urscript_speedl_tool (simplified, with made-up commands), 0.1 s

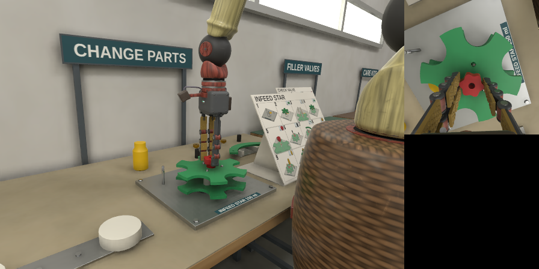R 30 213 640, 0 100 0, 35 0 -94, 40. Base. Camera 1140, 1 23 97, 100 -2 0

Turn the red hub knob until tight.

speedl(in_tool([0.000, 0.000, 0.000, 0.00, 0.00, 2.06]), a=5)
rq_move(149)
set_base([0.000, 0.000, 0.00])
